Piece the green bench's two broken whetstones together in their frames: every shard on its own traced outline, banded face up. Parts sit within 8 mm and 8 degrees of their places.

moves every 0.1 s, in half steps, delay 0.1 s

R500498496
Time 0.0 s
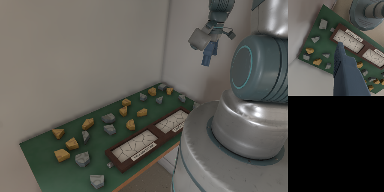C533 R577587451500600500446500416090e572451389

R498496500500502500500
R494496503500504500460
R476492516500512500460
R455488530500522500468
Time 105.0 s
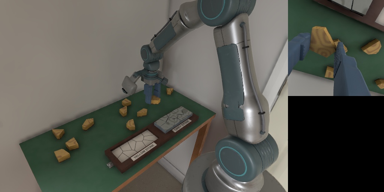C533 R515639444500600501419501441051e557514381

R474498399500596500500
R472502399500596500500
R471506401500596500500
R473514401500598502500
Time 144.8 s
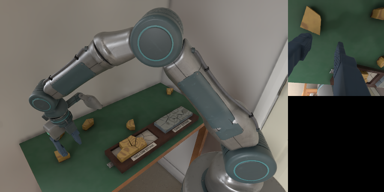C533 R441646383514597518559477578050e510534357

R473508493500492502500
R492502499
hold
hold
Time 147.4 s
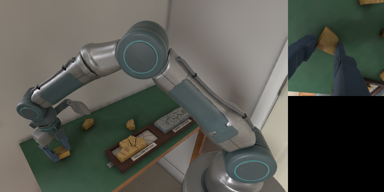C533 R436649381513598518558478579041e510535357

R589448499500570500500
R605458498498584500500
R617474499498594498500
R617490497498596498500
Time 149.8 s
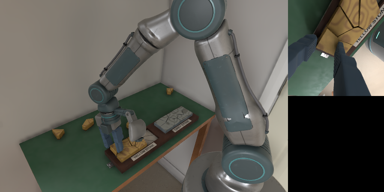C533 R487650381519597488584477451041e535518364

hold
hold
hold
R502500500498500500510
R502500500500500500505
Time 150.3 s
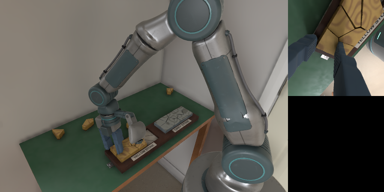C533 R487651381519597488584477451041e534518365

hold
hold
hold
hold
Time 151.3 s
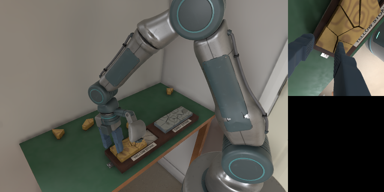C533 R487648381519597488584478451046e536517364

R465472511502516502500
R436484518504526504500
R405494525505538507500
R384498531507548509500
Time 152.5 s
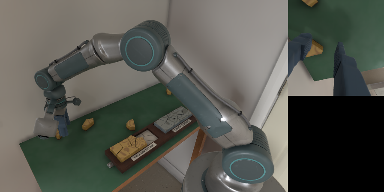C533 R423648398501600497513497401050e505544372

R444516517506524505500
R473510509504512502500
R492504503502504502500
hold
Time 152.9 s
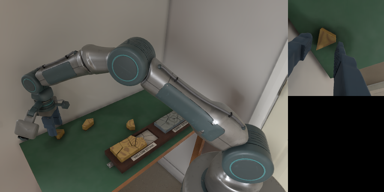C533 R415651401500600500501500400050e500552373

hold
hold
R504504502
R504512502
R504520500
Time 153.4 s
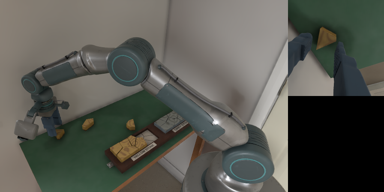C533 R415652401499600500501500400050e500552373

R504522500
R504520500
R504512502
R502504502
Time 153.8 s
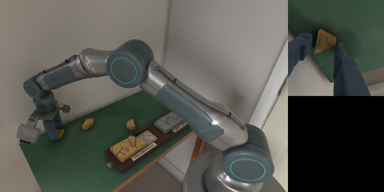C533 R416657401499600500501500400050e499554373

hold
R502496502500500500482
hold
hold
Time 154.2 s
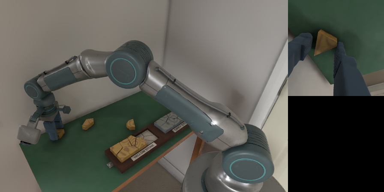C533 R415657401499600500501500400044e499554373

hold
hold
R502498498500500502492
hold
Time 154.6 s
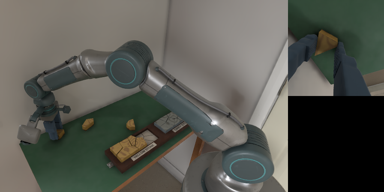C533 R415657401499600500501500400039e499554373

hold
hold
R502492500
R504482500
R508466501500504500500
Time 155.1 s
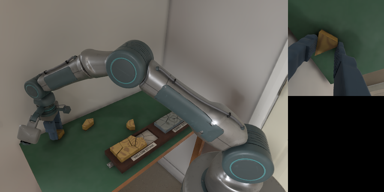C533 R415656401499600500501500400039e500553373

R516454502500510500500
R538446504500526500500
R566442504500546500500
R598444503500566500500
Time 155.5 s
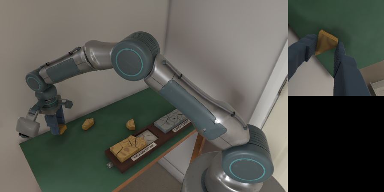C533 R422646402498600500483500401039e506544372

R618450503500580500500
R628462504500588498500
R630474507498592498500
R630488507498592498500
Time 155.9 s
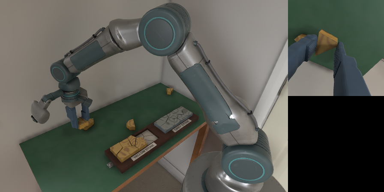C533 R447639403498600500430499429039e524526370

R630494507500592498500
R630496505500590498500
R630498503500590498500
R632502505500592498500
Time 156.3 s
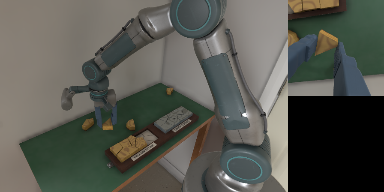C533 R470638404499600500402499478039e536518368

R630508505500592498500
R628514504500592498500
R626522504500588498500
R610524503500578498500
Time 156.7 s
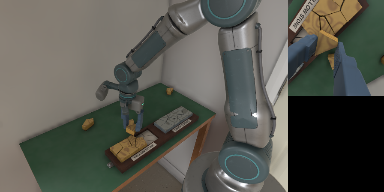C533 R500642405499600500413499549039e555510365

R590524503500562496500
R558520502500540496500
R530514501500522498500
hold
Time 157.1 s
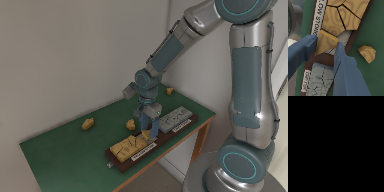C533 R512646405500600500432500574039e559509365

R504500500
hold
hold
R500506498
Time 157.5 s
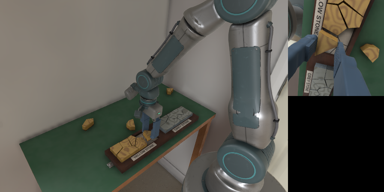C533 R513646405500600500434500575039e559509365

R500516498
R498518498
R498514498
R498512496
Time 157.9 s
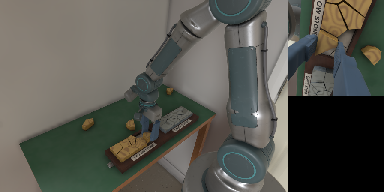C533 R513650405500600500434500575039e556510367

R500514498
R502514498
R504512498
R502508496
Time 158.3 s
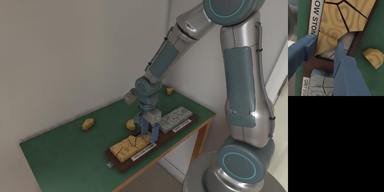C533 R513653405500600500434500575039e554511369

R502504496
hold
R502500498
hold
hold
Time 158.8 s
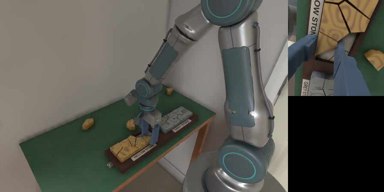C533 R513654405500600500434500575039e553511370

R502498498500500498510
R502498498500500498506
hold
hold
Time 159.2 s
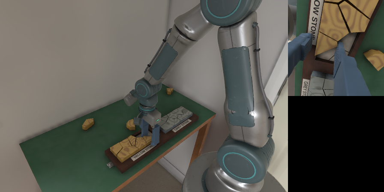C533 R513654405501600500434500575046e553511370

hold
hold
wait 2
R502488498
R500478498
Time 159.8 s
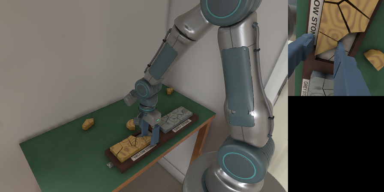C533 R513654405501600500434500575045e554511369

R500462498
R496454500500498500531
R486454503500490502500
R469464507502478502500
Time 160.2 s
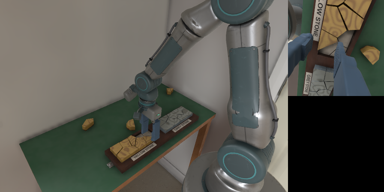C533 R512646405501600500432500573069e558509365

R439478512502456502500
R412490516502436502500
R392498520502422504500
R383498521501416506500
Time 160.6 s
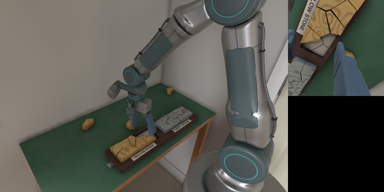C533 R495643408499600501408498540076e551512368

R381498521501414506500
R379498520499412506500
R379502520499412506500
R381506521497412508500
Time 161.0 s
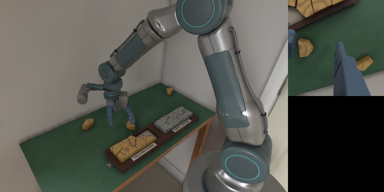C533 R471643413496600500402496479076e537519374

R381514521497414508500
R385518521497416506500
R398522516497426506500
R418522512498440504500
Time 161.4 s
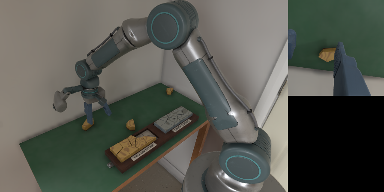C533 R447647417494600494431492428076e521532380

R449516509498462504500
R475510506498480502500
R494502501
R500500500
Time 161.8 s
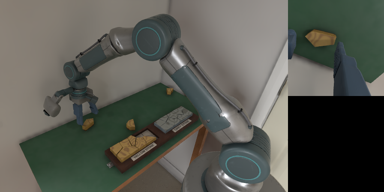C533 R440650418495600492446490416076e516538383

hold
hold
R502504500
R502512500502502502500
R502522498
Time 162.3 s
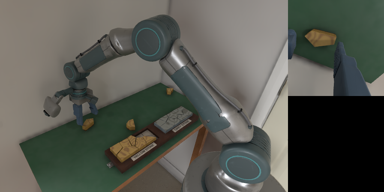C533 R440651418494600492445490417076e515539383

R502524498
R502520500
R502514502
hold
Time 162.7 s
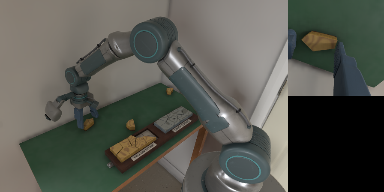C533 R440656418494600492445490417076e514540384

R502500500
hold
R502498500500500500482
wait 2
R502496498
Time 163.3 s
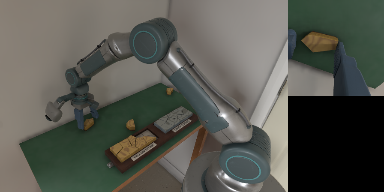C533 R440656418494600492445490417067e514541384

hold
hold
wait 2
R502490500
R502482500
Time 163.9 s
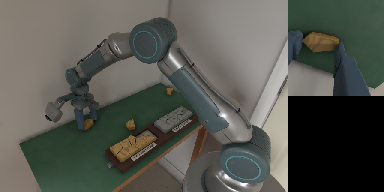C533 R440656418494600492445490417066e514541384

R506470499500502500500
R514460497500506500500
R539450494500516500500
R567446490500528500500
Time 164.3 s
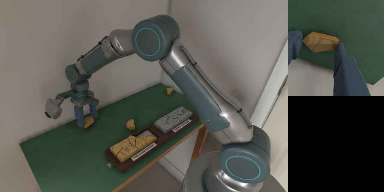C533 R441650418493599493443490419066e519535382

R598446487500542500500
R616452485500552500500
R626464482500556498500
R628478482500556498500
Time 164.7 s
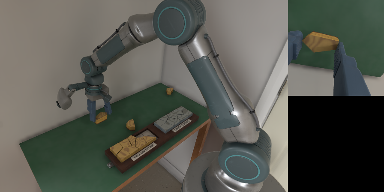C533 R462640416490599495420489441066e536520375

R630492482500558498500
R630502482500558498500
R630512482500558498500
R626518482500556498500
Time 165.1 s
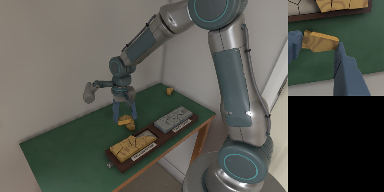C533 R488640412489599499403489477066e553511369

R612522485500550498500
R592522487500540498500
R559518492500526498500
R531510495500514498500
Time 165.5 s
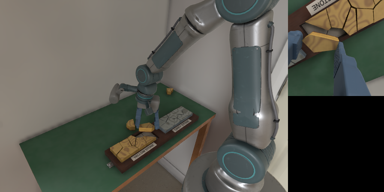C533 R509644409489599502401489510066e561508365

R510504497
R504500498
hold
hold
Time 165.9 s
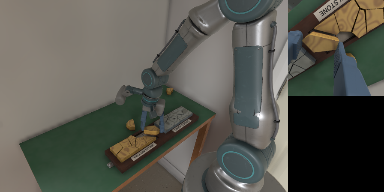C533 R511646409490599503401490514066e561508365

R502506498
R502516498
R502520496
R500516496
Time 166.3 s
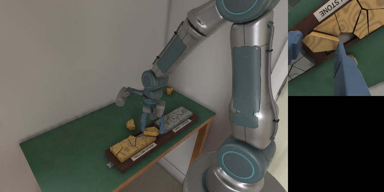C533 R511649409490599503401490514066e559509367

R500512498
R500512498
R502512498
R502512498
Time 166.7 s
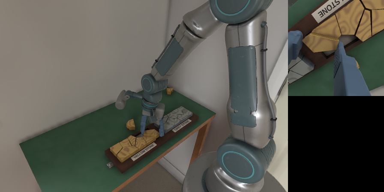C533 R511652409490599503401490514066e557510369

R504508498
R504506498
hold
hold
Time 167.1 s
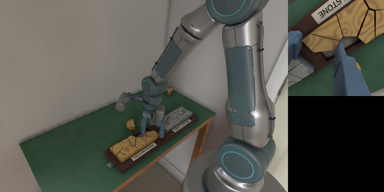C533 R512654409490599503401490514066e556511370

R500498498500500500500
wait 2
R502498498500500500510
R502498498500500500506
hold
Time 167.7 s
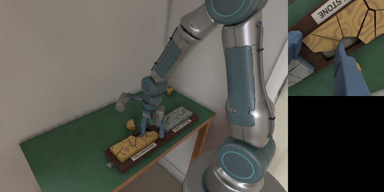C533 R512654409490600502401490514072e556511370

hold
hold
hold
R502488498
R502476500
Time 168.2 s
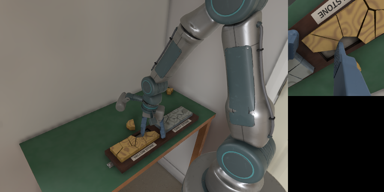C533 R512653409490600502401490514072e557510370

R502462504500498500500
R505454513500494500477
R513458533500482498500
R522466558500470498500
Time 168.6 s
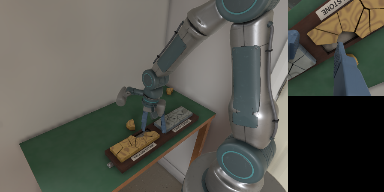C533 R513645412491600502401490508054e562508366

R534482586500458498500
R542494605500448496500
R547500615500444496500
R547500619502442496500
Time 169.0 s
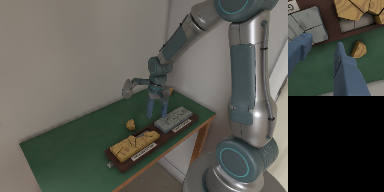C533 R521643432492600498404492474049e562511377

R549498619502440496500
R549498619504440496500
R547498619504440496500
R547500619504442496500
